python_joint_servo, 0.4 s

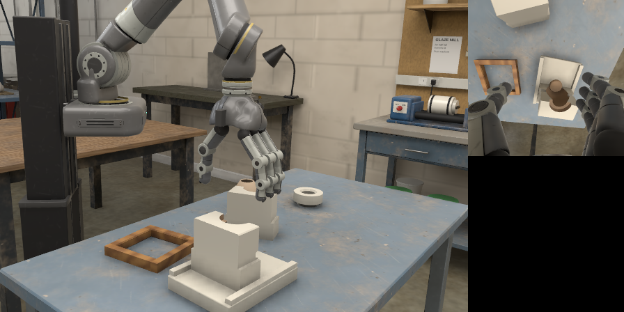R joints 17 40 -50 105 22 61 -59, 374 -435 191, 2 -1 -100, 75 -66 2, 133, tips 0 -80 176, 30 77 178, 0 77 178, -30 77 178. Torso joints 894. Base. Camera 242 -1331 459, 14 96 -23, 99 -13 3
arm.servo_j([0.288, 0.696, -0.864, 1.837, 0.389, 1.065, -1.032])
arm.gripper.move(0.133)
arm.move_thumb(0.000, -0.080, 0.176)
arm.move_index(0.030, 0.077, 0.178)
arm.move_middle(0.000, 0.077, 0.178)
arm.move_ring(-0.030, 0.077, 0.178)
torso.move(0.894)
base.move(0.000, 0.000, 0.000)

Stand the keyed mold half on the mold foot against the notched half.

arm.servo_j([0.072, 0.610, -0.833, 1.998, 0.372, 0.942, -0.976])
arm.gripper.move(0.134)
arm.move_thumb(0.000, -0.079, 0.176)
